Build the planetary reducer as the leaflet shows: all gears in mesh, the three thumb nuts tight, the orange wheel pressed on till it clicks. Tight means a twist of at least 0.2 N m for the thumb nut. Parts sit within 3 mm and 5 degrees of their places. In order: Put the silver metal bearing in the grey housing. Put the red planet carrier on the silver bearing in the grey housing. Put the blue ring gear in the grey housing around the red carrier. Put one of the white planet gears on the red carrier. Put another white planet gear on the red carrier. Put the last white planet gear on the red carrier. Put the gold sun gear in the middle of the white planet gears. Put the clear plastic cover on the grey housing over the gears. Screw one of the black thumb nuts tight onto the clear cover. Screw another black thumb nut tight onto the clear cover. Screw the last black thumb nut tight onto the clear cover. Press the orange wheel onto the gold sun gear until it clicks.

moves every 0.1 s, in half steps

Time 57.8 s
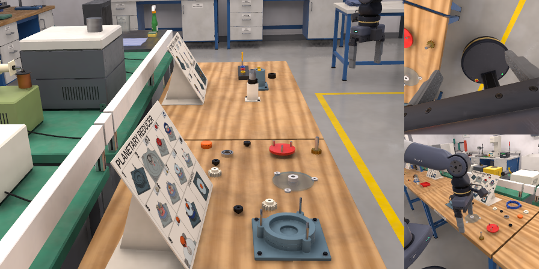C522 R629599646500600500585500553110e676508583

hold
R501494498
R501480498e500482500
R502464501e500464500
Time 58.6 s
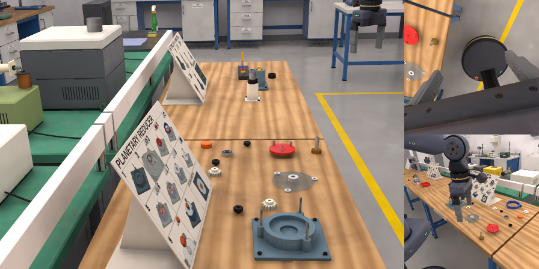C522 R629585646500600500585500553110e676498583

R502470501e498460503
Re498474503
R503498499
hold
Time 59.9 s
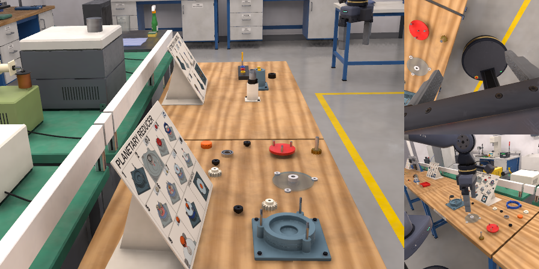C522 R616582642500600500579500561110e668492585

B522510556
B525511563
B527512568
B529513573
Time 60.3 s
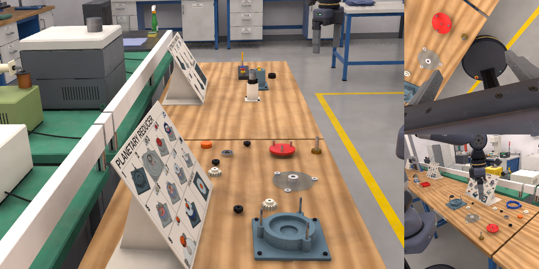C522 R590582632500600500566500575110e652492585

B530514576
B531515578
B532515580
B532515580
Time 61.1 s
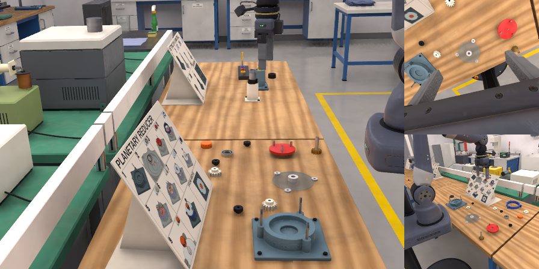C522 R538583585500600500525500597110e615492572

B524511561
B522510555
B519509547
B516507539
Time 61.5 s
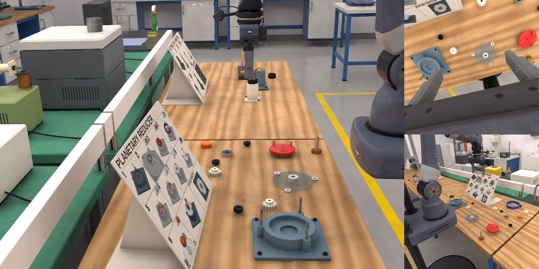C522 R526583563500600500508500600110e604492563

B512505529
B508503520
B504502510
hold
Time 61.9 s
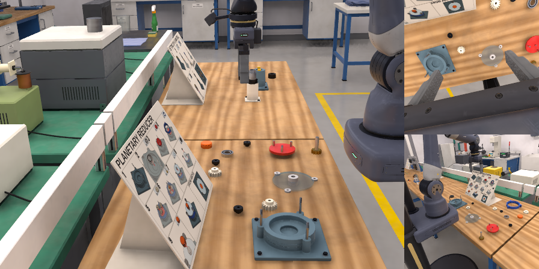C522 R522583554500600501501500600110e600492559

hold
hold
hold
hold
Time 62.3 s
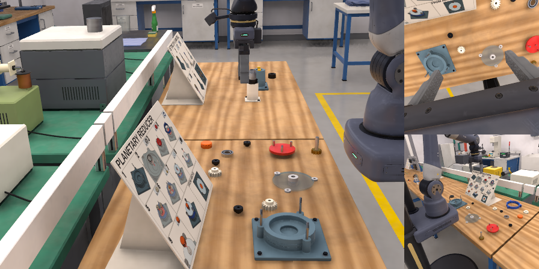C522 R522583554500600500501500600110e600492559

R500516523500508500460
R497536547500516500460
R494554569498522499460
R493562582500526500460
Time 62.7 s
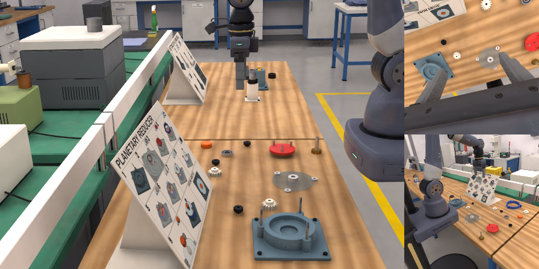C522 R521590563500600500512500599091e596493562

R494566587500528500467
R494566587500528500500
R494568587502528501500
R494568587502528501500
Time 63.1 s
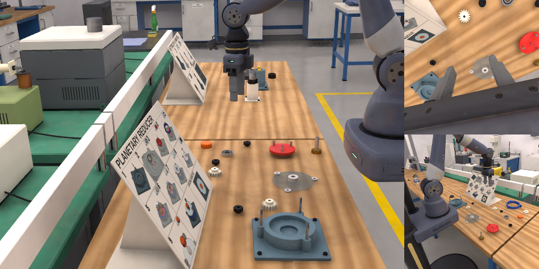C522 R520607584501600500535500594058e587497569

R494566587502528501500
R493566589502528501500
R494566585502528501500
R494568585502528501500
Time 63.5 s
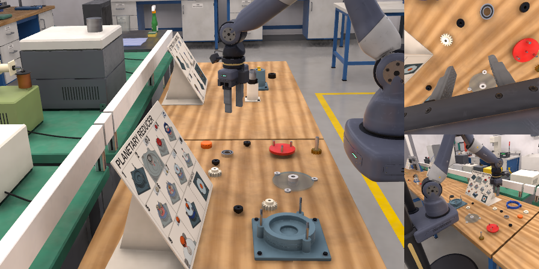C522 R518622603500600500555500584058e576504579

R494568587502528501500
R494566587500528500500
R495570583500530500500
R494574573502528501500
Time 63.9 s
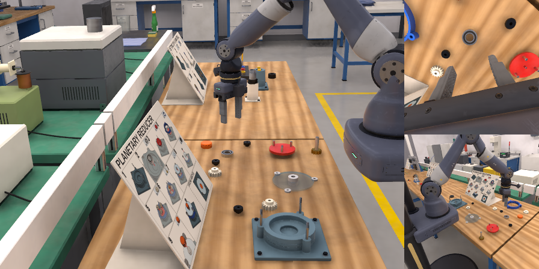C522 R517635620501600499570500572058e567516592

R497580556502526501500
R498580538502524501500
R499566521502518501500
R501546505502512501500
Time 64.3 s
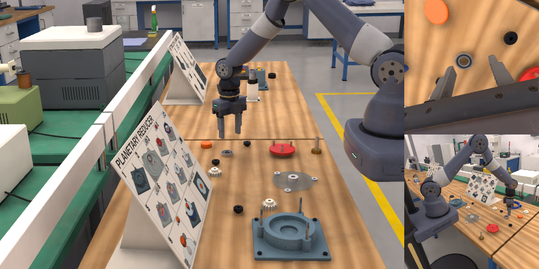C522 R516653629500600500582500557058e560528601

R502520501
R501506498
R501498498500500500500
hold
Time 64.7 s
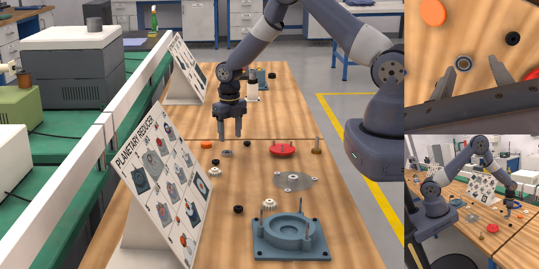C522 R516655629500600500583500556058e559530602

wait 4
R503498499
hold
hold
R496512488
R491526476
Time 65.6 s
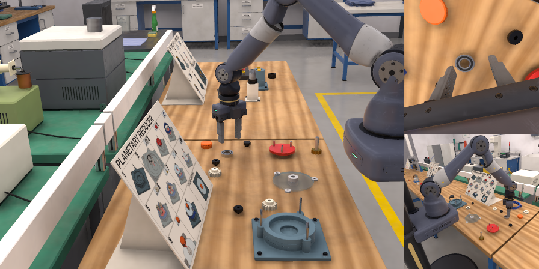C522 R515657628500600500583500556058e559530601

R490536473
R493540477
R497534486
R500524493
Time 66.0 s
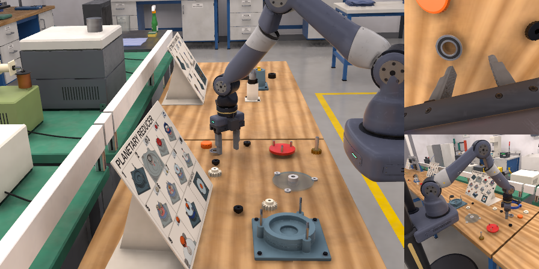C522 R514665624500600500583500556058e554535601

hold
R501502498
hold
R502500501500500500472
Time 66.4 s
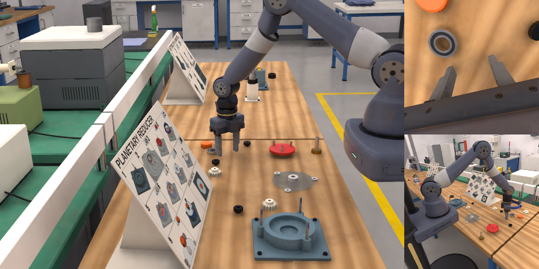C522 R513666623500600500583500556058e554537601

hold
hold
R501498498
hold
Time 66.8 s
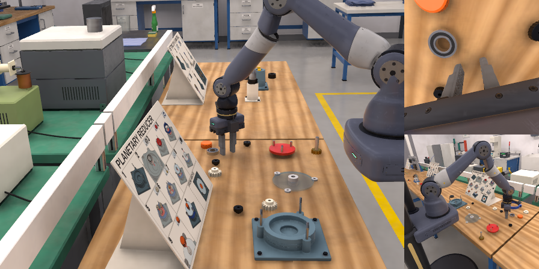C522 R513666624500600500583500556030e554537601

hold
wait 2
R500478500500500500528
R496458502
R481446508502502501500
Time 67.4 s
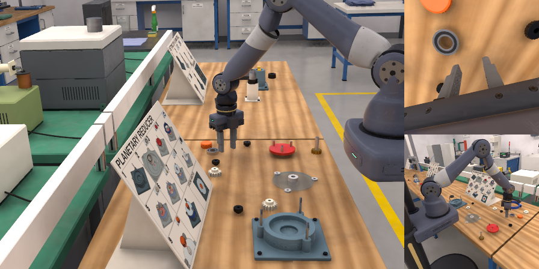C522 R513661624500600500583500556043e555534600

R466446514
R454464519
R452488522
R465508516
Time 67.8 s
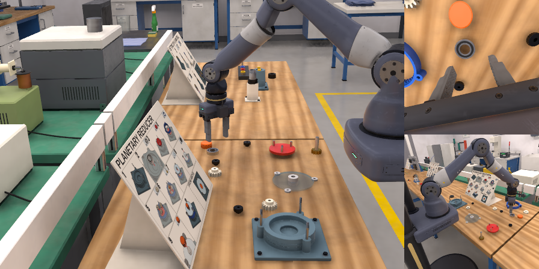C522 R503654628500600501583500555058e554534599

R481516508
R495510501499502502500
R500502500
R503498499500500500500
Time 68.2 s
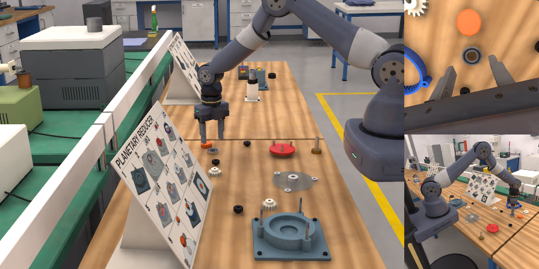C522 R501656629500600500584500555058e553538600

hold
hold
R502522501
R503544502
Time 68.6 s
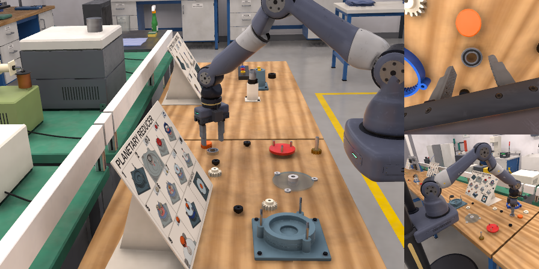C522 R501660629500600500584500555058e552539600

R502544501
R500532500
R502516501
R502504501
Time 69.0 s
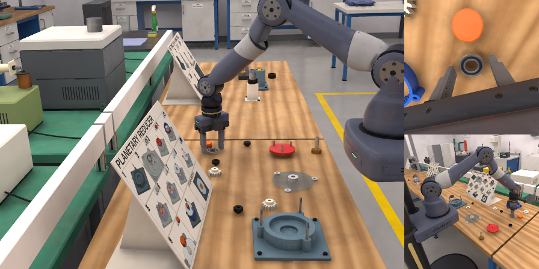C522 R501666629500600500584500555058e550544602

hold
R503498499500500500472
R503498499
hold
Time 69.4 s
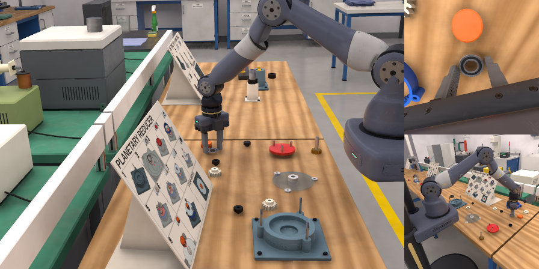C522 R501666629500600500584500555042e550544602

hold
hold
hold
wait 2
R501472498
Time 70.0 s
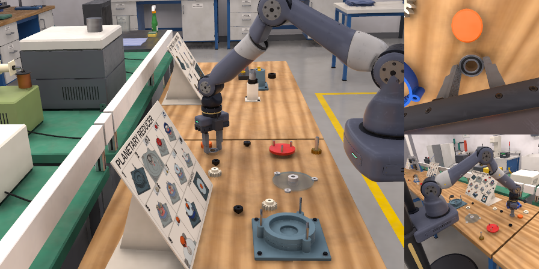C522 R501665629500600500584500555041e550544602

R504444493
R508422479
R514414462500498500500
R523422439
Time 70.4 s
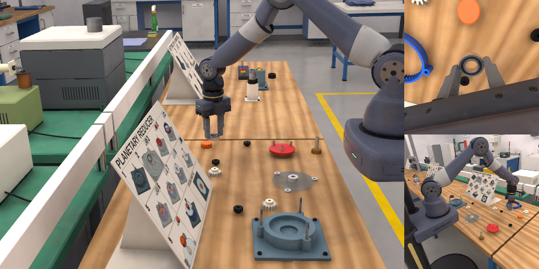C522 R503648623500600500583500556041e555532597

R529442420
R532462412
R533474406
R533486401500498500500
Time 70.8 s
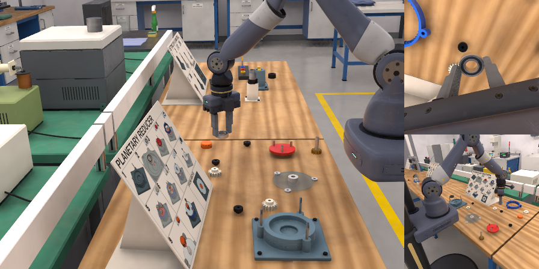C522 R510641603500600501583500556041e560519586

R535494399
R536496400
R535498402497498501500
R535498402
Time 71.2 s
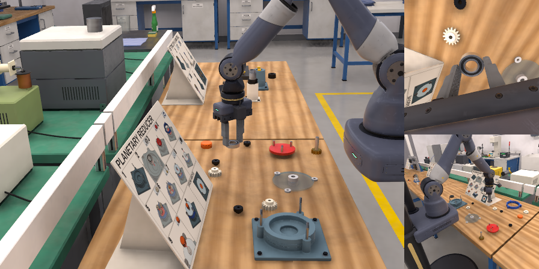C522 R517641581499600500582500557041e563513574

R535498402
R533498401
R533500401498498499500
R536500400
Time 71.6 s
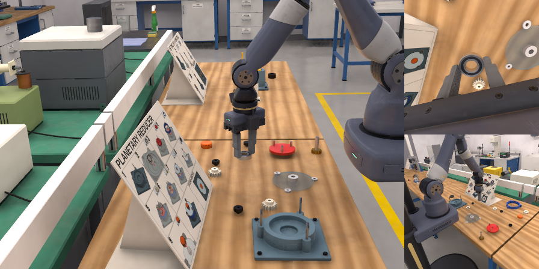C522 R525641559500600500582500558041e566509562

R536498400
R535498402500500500500
R535500402500498500500
R535498402
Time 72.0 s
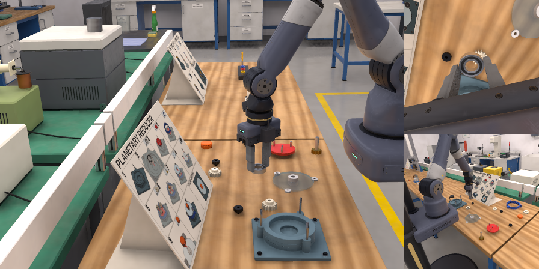C522 R532641537500600501581500559041e570507549

R535498402
R533498401
R532498403498498499500
R532498403
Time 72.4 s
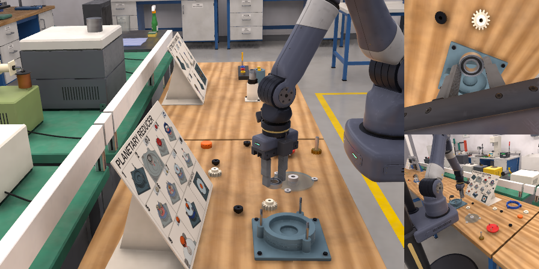C522 R540641516500600501581500559041e574508536

R535500402
R535504402
R530512411498498499500
R519540441
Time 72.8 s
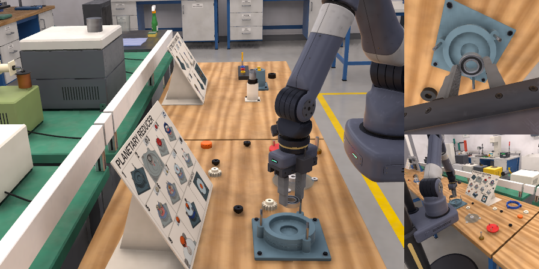C522 R547643495500600500580500560041e578510524

R509566477
R502562497
R499544502499500502500
R499520502
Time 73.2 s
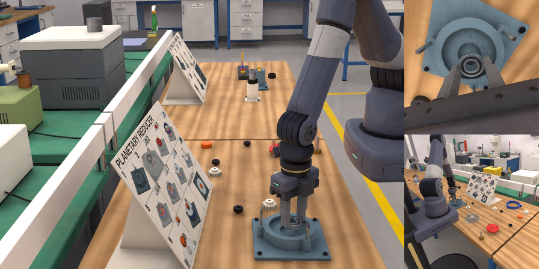C522 R547655494500600500580500560041e573519516

hold
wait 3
R501498503
R500498504
hold
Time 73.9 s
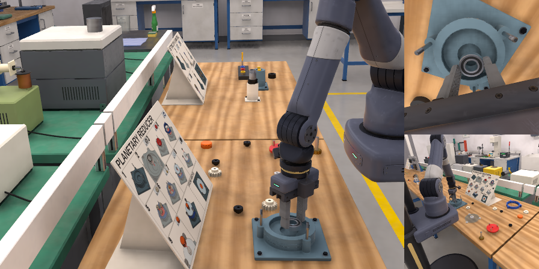C522 R547655494500600500580500560041e572519516

hold
hold
R500500504502500501500
R497502510505500503500
R494502510509500505500
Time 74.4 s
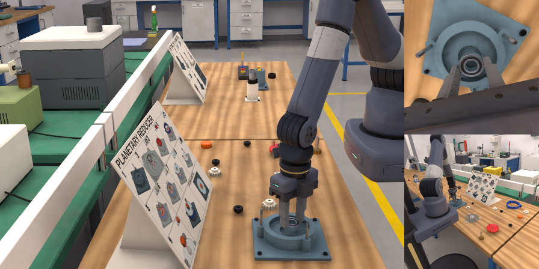C522 R547655495499600501580500560041e572520516

R494502510509500508500
R496506507509500508500
R501508503509500508500
R500508500508500507500
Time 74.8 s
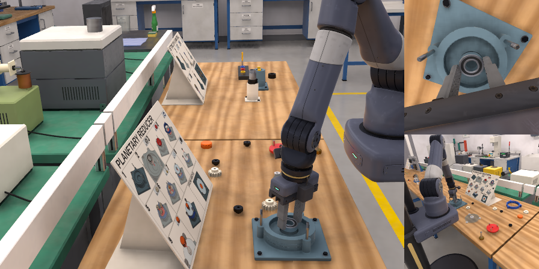C522 R545657496493599509580500560041e573521513

R502508501504500505500
R502508501
R502506501
R503502499
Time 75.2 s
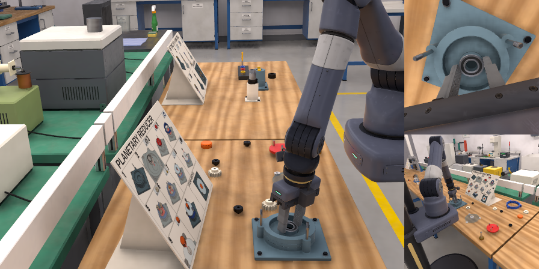C522 R545659496491599511580500560041e573523511

R503502499496500495500
R502502501489500491500
R501502503486500489500
R501500503486500489500
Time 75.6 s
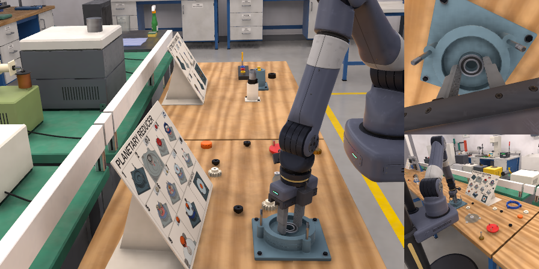C522 R545660496497600504580500560041e570523514

R501502503490500494500
R501506503
R502506501
hold
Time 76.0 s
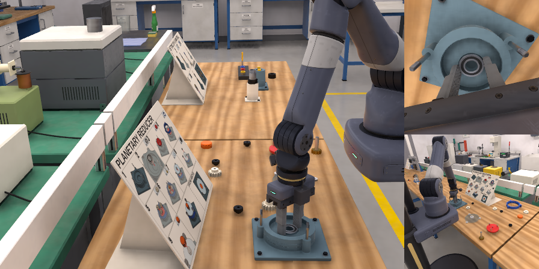C522 R545661496499600500580500560041e569523515

hold
R502500501
R502500501500500500514
R502500501500500500508
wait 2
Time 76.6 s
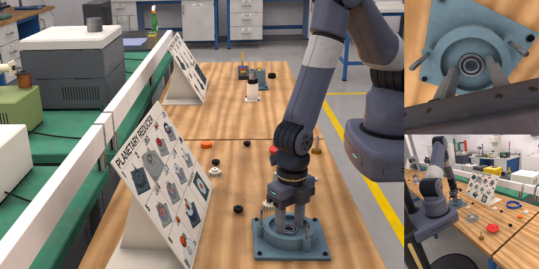C522 R545661496500600500580500560049e569523515

R501494503
R501470503
R502440504
R503416511
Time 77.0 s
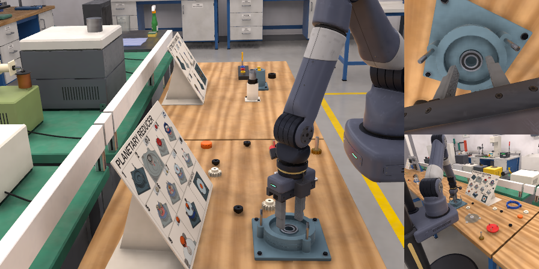C522 R545654496499600500580500560049e572518518

R503410523500500500475
R506438560
R509476594
R510494611
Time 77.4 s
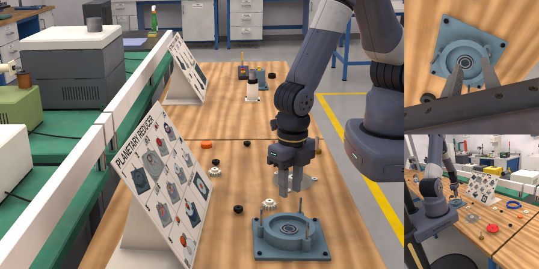C522 R547641508499600500580501560028e578507530

R512498612
R512500612
R512500612
R512500612
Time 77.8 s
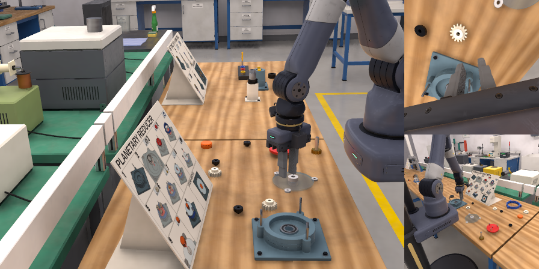C522 R549641532500600500580501560024e577504543

R510500611
R512500612
R511500614
R511500614
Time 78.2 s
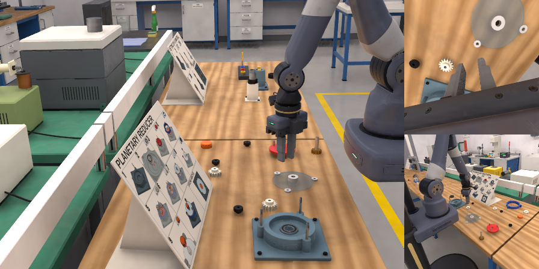C522 R552641557500600499580501560024e577502558

R510500611
R511500614
R513500615
R513502615
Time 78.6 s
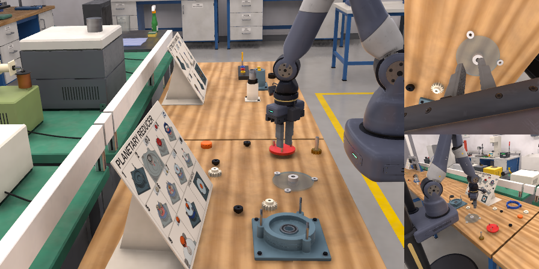C522 R554641581499600499580501560024e579502574

R512502612
R512500612
R511500614
R511502614501498498500
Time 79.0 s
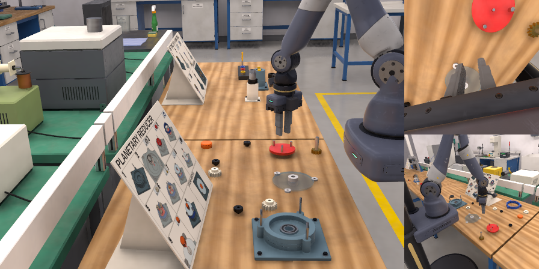C522 R557641605499600500580501560024e582504589

R510506608
R509526594
R507548574
R504552544
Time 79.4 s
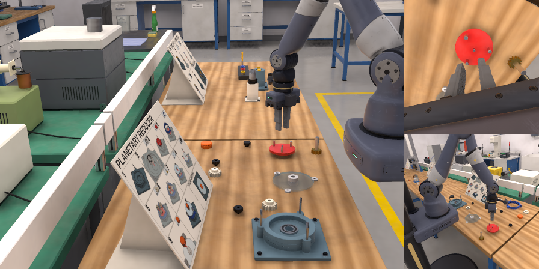C522 R559647625500600499580500560024e582510602

R501542517
R501524503
hold
hold
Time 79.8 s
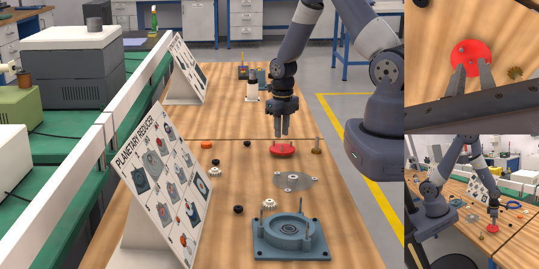C522 R559653627500600500580500561024e579515607

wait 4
R499500497
hold
hold
hold
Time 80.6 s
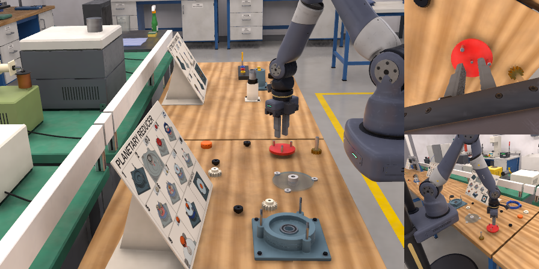C522 R559653627500600500580500561024e579515606

R505522491
R509542485
R507546488
R503536495
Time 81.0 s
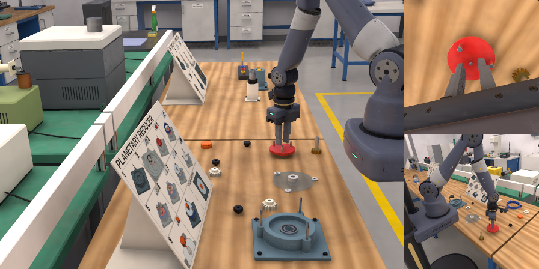C522 R560660625500600500580500561024e575520610

R501520498
hold
hold
R501498498500500500476
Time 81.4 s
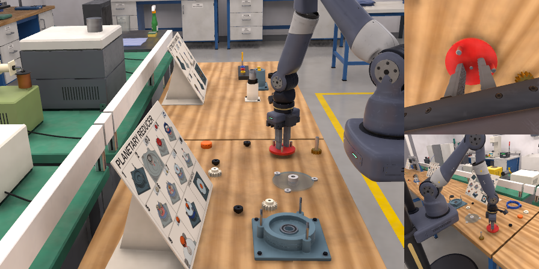C522 R560662625500600500580500561024e574522611

hold
hold
R502500501
hold
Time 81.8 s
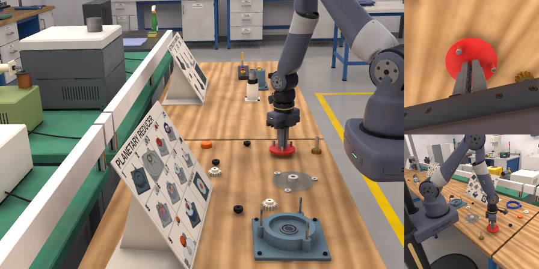C522 R560662625500600500580500561005e574522611

hold
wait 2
R501472498500502500500
R500440493500504500500
R498418473502506501500
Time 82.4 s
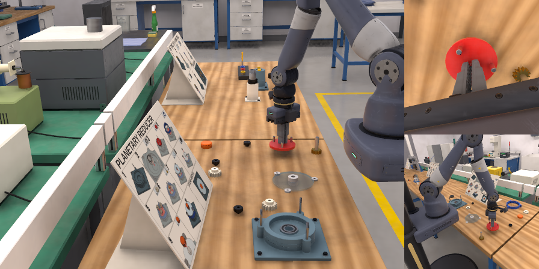C522 R560656624500600500580500559005e577517607

R495410450500508500500
R493422426500508500500
R490444408500508500500
R487464397498508499500
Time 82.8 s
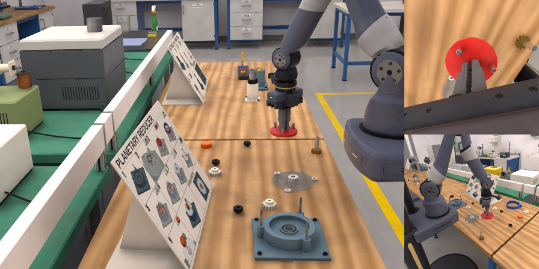C522 R559641612500600501584500555005e584503590

R486478391497510501500
R487490390499510502500
R488496388499508502500
R488500388498508499500
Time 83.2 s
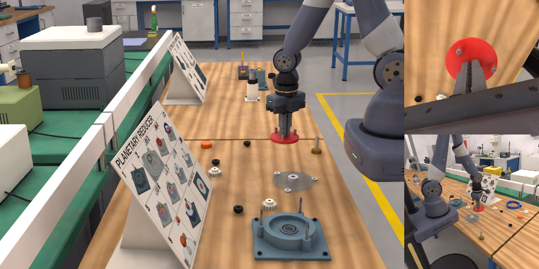C522 R556637585500600501587500548005e583500575

R488500388498508499500
R486500387499508502500
R488498388499510502500
R489498391497510501500
